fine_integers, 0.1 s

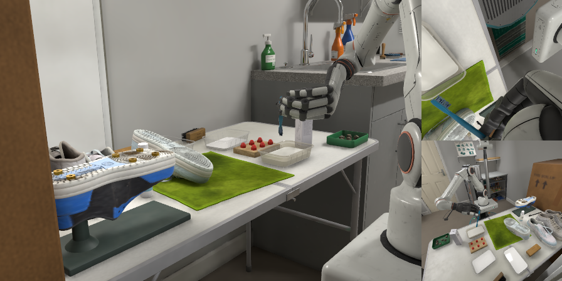R 512 -213 874, 72 67 -15, -61 52 -60, 0, tips 22 55 176, 30 75 178, 6 75 177, -17 73 172, -39 74 155. Base. Camera -112 767 1072, 66 -71 -24, -74 -67 -3
51219,-21290,87411,-11138,13144,677,0,2218,5483,17618,3038,7494,17769,568,7470,17726,-1746,7282,17203,-3910,7413,15534,0,0,0

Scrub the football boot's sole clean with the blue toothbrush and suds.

51929,-24838,86387,-10251,13800,612,0,2654,9691,15584,2717,4639,16282,662,6802,17446,-1649,6634,16898,-3902,7501,15535,7,-17,0
